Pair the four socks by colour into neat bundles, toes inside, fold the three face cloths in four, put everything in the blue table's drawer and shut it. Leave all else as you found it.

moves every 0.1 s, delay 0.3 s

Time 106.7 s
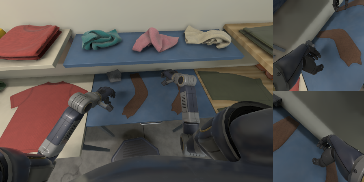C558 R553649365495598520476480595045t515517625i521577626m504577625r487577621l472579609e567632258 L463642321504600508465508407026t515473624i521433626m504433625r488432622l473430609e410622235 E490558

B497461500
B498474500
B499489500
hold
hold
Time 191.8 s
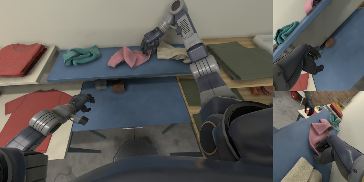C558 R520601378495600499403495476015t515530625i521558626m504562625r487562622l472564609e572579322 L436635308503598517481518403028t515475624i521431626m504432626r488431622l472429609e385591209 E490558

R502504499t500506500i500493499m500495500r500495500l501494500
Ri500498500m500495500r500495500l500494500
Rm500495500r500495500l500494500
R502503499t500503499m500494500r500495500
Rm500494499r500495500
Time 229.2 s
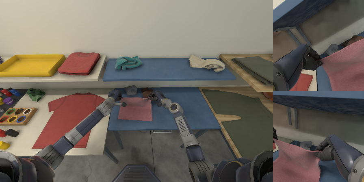C548 R527658373442574534500458591000t514540625i521551626m506551626r487547622l472549610e569634254 L469658372518590541500542409000t515460625i522450626m505452626r487453622l472451609e411623264 E500548

R500513512 L499514512
R500511510 L500512509
R501508506 L500507506
R501504503 L500504503
hold
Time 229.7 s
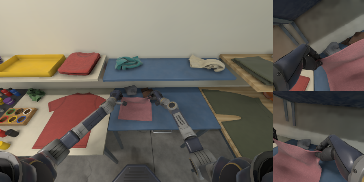C548 R526666380442574534500458591000t514540625i521551626m506551626r487547622l472549610e571632263 L469666380517590541500542409000t515460625i522450626m505452626r487453622l472451609e415623270 E500548

R500500499
hold
hold
hold
hold
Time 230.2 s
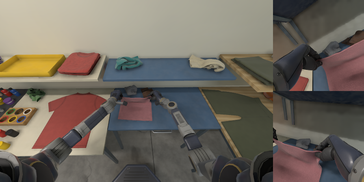C548 R527668382442574534500458591000t514540625i521551626m506551626r487547622l472549610e571631266 L469668381517589541500542409000t515460625i522450626m505452626r487453622l472451609e417623271 E500548

hold
R499498499
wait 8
Le510508494
Le518514489
Le519513490
Le519511491
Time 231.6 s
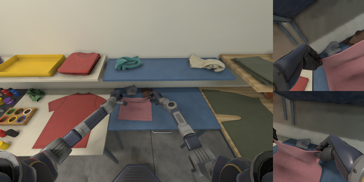C548 R526668382442574534500458591000t514540625i521551626m506551626r487547622l472549610e571631266 L469668381517589541500542409000t515460625i522450626m505452626r487453622l472451609e417623271 E500548

Le519510492
Le518508493
Le518507494
Le518506494
Le517505495
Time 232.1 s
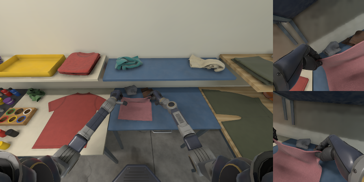C548 R526668382442574534500458591000t514540625i521551626m506551626r487547622l472549610e571631266 L469668382518589541500542409000t515460625i522450626m505452626r487453622l472451609e426630265 E500548

Le516504496
Le515504497
Le515503497
Le515502498
Le514502498
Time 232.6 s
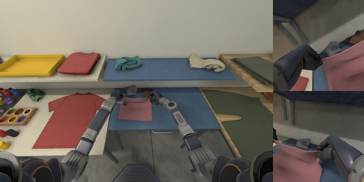C548 R526668382442574534500458591000t514540625i521551626m506551626r487547622l472549610e571631266 L469668381517589541500542409000t515460625i522450626m505452626r487453622l472451609e436633262 E500548

Le513502499
Le513501499
Le513500499
L500500499e513500500
Le513500500
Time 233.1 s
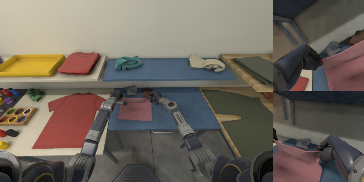C548 R526668382442574534500458591000t514540625i521551626m506551626r487547622l472549610e571631266 L469668382518589541500542409000t515460625i522450626m505452626r487453622l472451609e444635260 E500548

Le513500500
Le513500500
Le514499501
Le514498501
Le514498501
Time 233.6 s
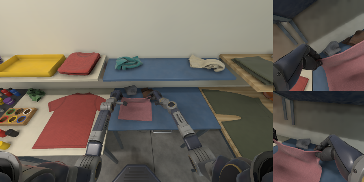C548 R526668382442574534500458591000t514540625i521551626m506551626r487547622l472549610e571631266 L469668381517589541500542409000t515460625i522450626m505452626r487453622l472451609e451635259 E500548

Le514498501
Le515497502
Le516497502
R500499497501501499500 L500499498e513498501
R500499495501502498500 L499499497501501501500e505499499
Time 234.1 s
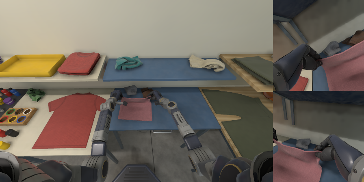C548 R526668382442574534500458591000t514540625i521551626m506551626r487547622l472549610e571631266 L469668382518589541500542409000t515460625i522450626m505452626r487453622l472451609e459634259 E500548

R500498491501503497500 L499498495502501501500
R500497486502504494500 L499498492503501501500
R500497483504506493500 L499498489504502502500
R500497480505506493500 L499498486505502502500
R501498479505505495500 L499499485505501501500
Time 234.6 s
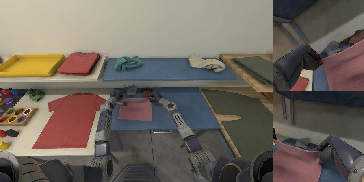C548 R526668380445575536501457590000t514540625i521551626m506551626r487547622l472549610e570632262 L469668381517589542499543410000t515460625i522450626m505452626r487453622l472451609e463634258 E500548

R501500480504503497500 L499500484505501500500
R500503481504501498500 L499502483505501500500
R499505481505500499500 L499505482504500500500
R499507480505500500500 L499506481504500500500
R499508480504500500500 L499508480505500499500
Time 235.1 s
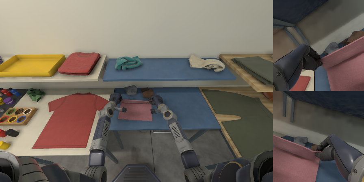C548 R528667371457577547504450586000t514540625i521551626m506551626r487547622l472549610e563636248 L469667374516585550495551414000t515460625i522450626m505452626r487453622l472451609e457636249 E500548

R499508482504500500500 L499508481505500499500
R499508485504500500500 L500508483504500500500
R499507487504500499500 L500507485503500500500
R500506489503500499500 L500508486e484499490
R500505491502500500500 L500508489502500500500e478498495
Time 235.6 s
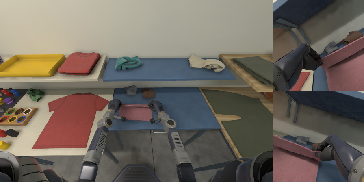C548 R527671361457573554505443582000t514540625i521551626m506551626r487547622l472549610e553637237 L468671364517581557496558419000t515460625i522450626m505452626r487453622l472451609e449637238 E500548

R500504493502500500500 L500503493503500500500e475497500
R500504493502499500500 L499500495503500500500e478497502
R500503493502499500500 L500501495502501500500
R500504492502500500500 L500504492503500500500
R500508488504500500500e484497495 L500507487504500500500
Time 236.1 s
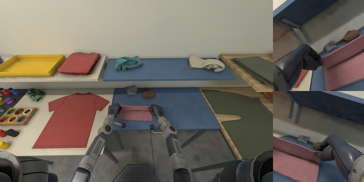C548 R527674356458570558504438578000t514540625i521551626m506551626r487547622l472549610e547636232 L468675359517578560496562421000t515460625i522450626m505452626r487453622l472451609e439636234 E500548

R500511484505500500500 L500510484505500499500
R499512484505500500500 L499512484505500499500
R499513485504500500500 L499513484504501500500
R500512487503500500500 L500512487503501500500
R500510490502500500500 L501510490502500500500
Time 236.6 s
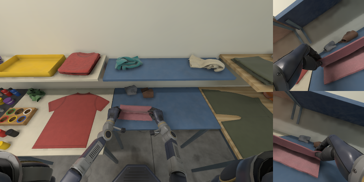C548 R527678350458566562504433574000t514540625i521551626m506551626r487547622l472549610e540635230 L468678354517574565496567426000t515460625i522450626m505452626r487453622l472451609e426633234 E500548

R501507493 L501507493
R500504495501500500500 L500504495501500500500
hold
R500500499 L500500499
hold
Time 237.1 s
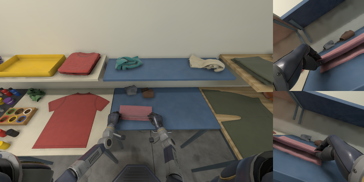C548 R526684345458563565504430571000t514540625i521551626m506551626r487547622l472549610e536634229 L468684348518570569496570429000t515460625i522450626m505452626r487453622l472451609e421631235 E500548

hold
hold
R501501499500500499500 L500501499
R501502499 L500502499
R500503499500501499500 L501503500
R500503500 L501503500
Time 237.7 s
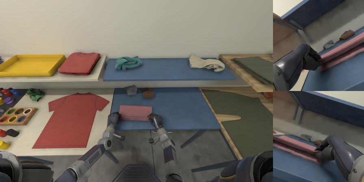C548 R526685344458563566504429570000t514540625i521551626m506551626r487547622l472549610e535634229 L467685348518570569496571430000t515460625i522450626m505452626r487453622l472451609e421631236 E500548

R500502500500501499500 L500503500
R501502499500501499500 L500502500
hold
hold
hold
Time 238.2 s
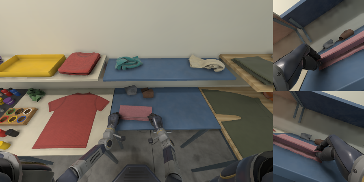C548 R526686344461564566503429571000t514540625i521551626m506551626r487547622l472549610e535634230 L467687348518570569496571429000t515460625i522450626m505452626r487453622l472451609e422632236 E500548

R500499500t506536481i498479490m499491495r500502500l500501500 Lt505464481i497520490m500509494r500498500l500499501
R500498500t504519491i499492496m499500497r500508500l499506500 Lt502481491i499506496m499499497r500492500l499493501
R501498500t502497498i500509500m499509499r500514500l499514500 L501498500t501502498i499490500m500489499r500486500l501489500
R501498499t502489500i500511500m500512500l499516500 Lt500511500i499487500m501487500l500485500
R501498499t502487501i500515500m500511501r500508500l500510500 L500498499t500513501i499487500m501486501r500492500
R500498500i500508499m500506501r500506500l501506500 L500497499i500492500m501491501r500494500l500493500
R500498500t500496500i500502499 Lt500504500i500498500m500497500
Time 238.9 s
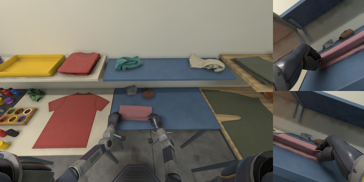C548 R526686345461564566503429571000t514540624i521554626m504555625r487554622l472555610e535634230 L468687348518570569496571430000t515459624i522446626m503447625r487446622l472445610e422632237 E500548

R500498500500501500500 L501498499t501500500
R500498499t500501500m500499500 Lt500499500
hold
hold
hold
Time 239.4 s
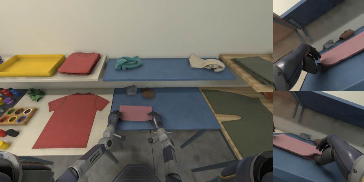C548 R526686345461564566504429571021t515528624i521565625m504565625r487564622l472567610e535633229 L467686348518570569496571430021t515471624i521435626m504435625r487436622l472434609e422632236 E500548

R501500498 L499499498
R503500496 L497499497
R505499493 L495499495e492497499
R508499490 L493500492e490496498
R509499489 L491499490e489495496
R510498489500499500500 L491499489e489494495
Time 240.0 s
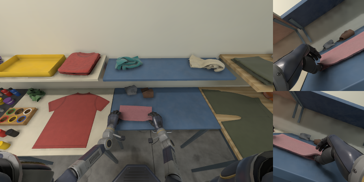C548 R527686344461564566504429571020t516529624i521564625m504564625r487565622l472567610e534633229 L467686348518570569496571430020t515471624i521435626m504435625r487435622l472434609e421632236 E500548

R510498490 L493498490e491495495
R511497492 L495498490499499500500e492495494
R510495493499498499500 L495496490498499501500e493495492
R509493494498497498500 L496493490497500501500e495495489
R509491494496497498500 L497490491496499501500e497496485
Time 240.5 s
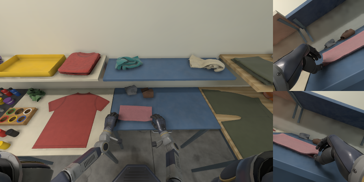C548 R532685339461564566503429571020t516529624i521564625m504564625r487565622l472567610e532632227 L463685343518570569496571430020t515471624i521435626m504435625r487435622l472434609e416629234 E500548

R510488495495497497500 L497487491496499501500e499497483
R509486496495495495500 L498485491495499502500e503497480
R508484497494494495500 L499484492494499502500e510498477
R508484498494495495500 L499484493494499502500e516500476
R507486499495496495500 L500485494494499501500e520502478
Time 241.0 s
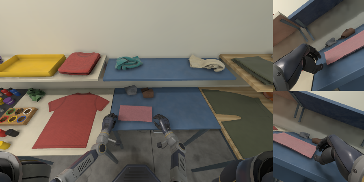C548 R537681336461569561497433574020t516529624i521564625m504564625r487565622l472567610e532631224 L460681338515574565497566425020t515471624i521435626m504435625r487435622l472434609e413626227 E500548

R504490499497497496500 L501489495496500501500e517502484
R502493499498497497500 L501493497498500501500
L500496499
hold
hold
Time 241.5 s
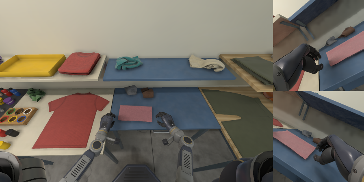C548 R540674335463578551485441580020t516529624i521564625m504564625r487565622l472567610e535632223 L459674335512581558497558419020t515471624i521435626m504435625r487435622l472434609e421626215 E500548

hold
B501500501
B508496506
L500500499 B521491516
R502501502 B535485526
B544482533
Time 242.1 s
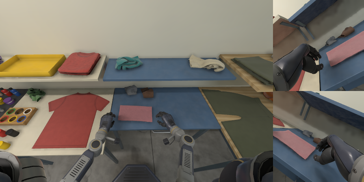C548 R541673335463579549483443580020t516529624i521564625m504564625r487565622l472567610e535632223 L459673334512582557496557418020t515471624i521435626m504435625r487435622l472434609e422627215 E500548

B547481534
B543482531
B533486525
B519492515
hold
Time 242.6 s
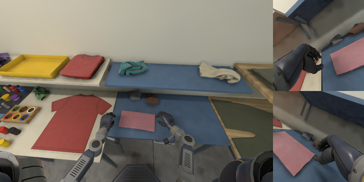C548 R541673335463579549483443580020t516529624i521564625m504564625r487565622l472567610e535632223 L459673334511582557496557418020t515471624i521435626m504435625r487435622l472434609e422627214 E500548

hold
hold
hold
hold
hold
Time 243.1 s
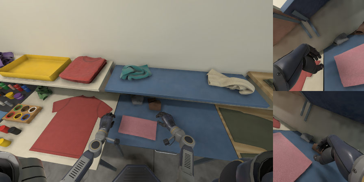C548 R541673334463579549483442580020t516529624i521564625m504564625r487565622l472567610e535632222 L459673333511582557496558418020t515471624i521435626m504435625r487435622l472434609e422626214 E500548

hold
hold
hold
hold
R500500499499499499500t499492500i500508501m500508500r500508500l500508500 L499499499
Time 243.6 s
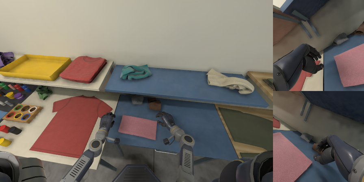C548 R541673335463579549483443580020t516529624i521564625m504564625r487565622l472567610e535632222 L459673334511582557496557418020t515471624i521435626m504435625r487435622l472434609e422627214 E500548

R500500497498497498500t499490500i500510501m500510500r500510500l500510500 L497497498500501501500
R500499495496493497500t500491500 L493495496499503502500
R499499493495490496500i500504500 L490492494499504502500
R498500491494488495500 L488490492499504502500
R498501490493486493500 L486489491499504502500
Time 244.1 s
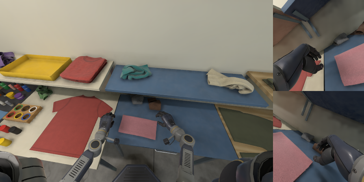C548 R541673334463580547480444581031t515524625i521571626m504570625r487571622l472573610e535632223 L458673334511582557495557418020t515471624i521435626m504435625r487435622l472434609e422626214 E500548

R498501491493485492500 L486487492499505502500
R498501492494485492500 L486487493498505503500
R498502492495485493500 L486486493498505503500
R498503492496485493500 L486485492498506502500
R497504493497485492500 L486485492498506501500
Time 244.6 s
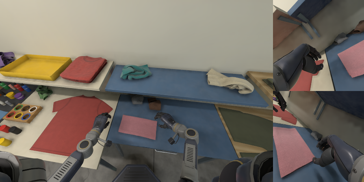C548 R540674330464588530458456579040t515519625i521574626m504574625r487575622l472577610e541634227 L452668331512583554487555418020t515471624i521435626m504435625r487435622l472434609e410619213 E500548

R497503494498485492500 L486485492498506501500
R497503494498484493500 L486484492498506501500
R497504494498484493500 L486484492498506501500
R496505495499484493500 L487483492498506501500
R495506496500484493500 L487482492498506501500
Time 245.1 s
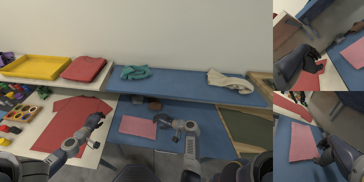C548 R538676325472595512429471564040t515519625i521575626m504574625r487575622l472577610e548636233 L444660326515586548475551417020t515471624i521435626m504435625r487435622l472434609e393604216 E500548

R495506496500485494500 L489481493498506501500e491478496
R495506496500486495500 L490481493498506501500e504494486
R494507497501487495500 L489484493497505501500e513507480
R495506498501488496500 L489485493497504501500e512507484
R496505498501490497500 L493488495498503501500e508505490
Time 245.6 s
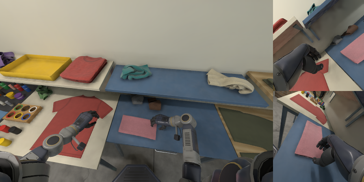C548 R536679322483599504410483540040t515519625i521575626m504574625r487575622l472577610e554637240 L436650322519588543464547419020t515471624i521435626m504435625r487435622l472434609e385590214 E500548

R498503499501493498500 L496492497499502501500e505504495
R499502499 L498496498
L500498499
hold
hold
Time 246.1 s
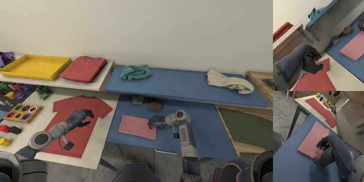C548 R534683322490599502403490520040t515519625i521575626m504574625r487575622l472577610e557637244 L431643319520591538458542420020t515471624i521435626m504435625r487435622l472434609e390592207 E500548

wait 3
R501500500
hold
hold
R501503499m500501500r500501500
R501506498t500498500i500501500m500502500r500502500l500502500
R501508498500499500500
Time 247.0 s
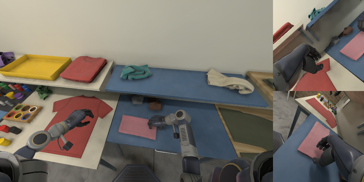C548 R534683322490599502403489520040t515519625i521575626m504574625r487575622l472577610e557637244 L431643319520591538457542420020t515471624i521435626m504435625r487435622l472434609e390592207 E500548

R501508499t500499500
R501508499
R501507499
R501504499
hold
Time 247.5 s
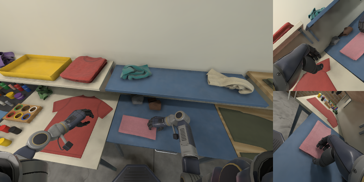C548 R534687321490599502402490519043t515518625i521575626m504576626r487576622l472578610e557637244 L431643319520591538457542420020t515471624i521435626m504435625r487435622l472434609e390592207 E500548

hold
hold
R501501499
R500502499
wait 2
R501501499
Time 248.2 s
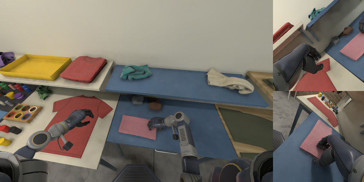C548 R534689321490599502402490519043t515518624i521576626m504576626r487576622l472578610e557637244 L431643319520591538457542420020t515471624i521435626m504435625r487435622l472434609e390592207 E500548

R501502499i500500499
hold
R500502499
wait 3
Rt500505500i500496501m500495500r500495500l500497500
R500502499
R499502499i500496500m500495500r500495500l500497500
Rt500505500i500494500m500495500r500495500l500496500
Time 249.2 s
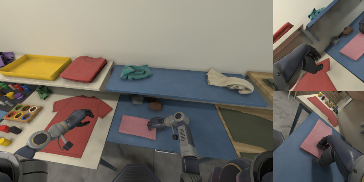C548 R534689322490599502402490519043t515518624i521576625m504576625r487576622l472578610e557637244 L431643319520591538457542420020t515471624i521435626m504435625r487435622l472434609e390592207 E500548

R499501499t500505500i500494500m500495500r500495500l500496500
R499502499m500495500r500495500l500496500
Rt500505500i500493500m500495500r500494500l500495500
R500502499t500505500i500493500m500494500r500494500l500495500
R500501499t500506500i500493500m500494500r500494500l500494500
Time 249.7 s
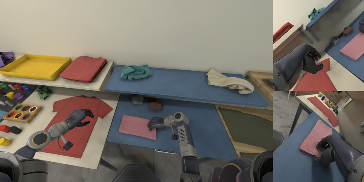C548 R533689322490599502402489519030t515524625i521569626m504569626r487568622l472572610e557637244 L431643319520591538457542420020t515471624i521435626m504435625r487435622l472434609e390592207 E500548

R500501499t500506500i500492499m500494500r500494500l500494500
R500502499t500506500i500492499m500494500r500494500l501494500 L502499500
R500502499t500506499i500492499m500494499r500494500l501494500
R500502499t500507499i500493499m500494499r500494500l500494500
R500502499t500507499i500493499m500494499r500494500l500494500
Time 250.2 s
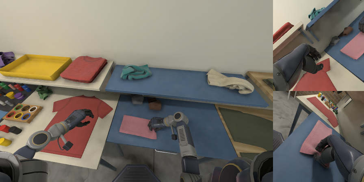C548 R533689322489599502402489519016t515530625i521561626m504562626r487559622l472564610e557637244 L431643319520591538457542420020t515471624i521435626m504435625r487435622l472434609e390592207 E500548

R500502499i500493500r500494499l500494500
Rt500502500i500499500m500494500r500494499l500494499
Rt500502499l500494499 L501500499
Ri500500499m500496499l500495500
R502502499t501519494i499488496m500496497
